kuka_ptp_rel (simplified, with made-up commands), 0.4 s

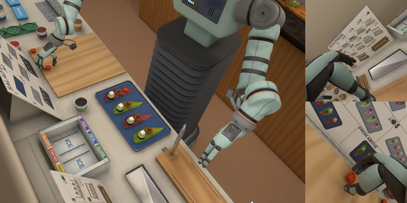R joints 58 60 -93 73 48 -31 84, 550 -386 32, 0 0 -100, 99 -17 0, 36, tips 12 15 105, 18 64 106, 3 63 105. L joints 34 27 24 103 73 -133 42, 506 401 286, 0 0 -100, -100 0 0, 81, tips 13 10 103, 18 -89 104, 3 -90 105. Torso joints 341. Base. Camera 963 445 908, -55 -34 -76, -68 71 17

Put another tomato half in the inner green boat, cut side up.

R: PTP_REL {A1 -0.46, A2 -0.63, A3 0.13, A4 -0.93, A5 -0.42, A6 0.45, A7 -0.05}
R: GRIP(34.6)
R: SET_thumb({thumb_x 0.4, thumb_y 1.4, thumb_z 0.8})
R: SET_index({index_x 0.0, index_y -2.3, index_z 0.8})
R: SET_middle({middle_x 0.0, middle_y -1.0, middle_z 0.0})
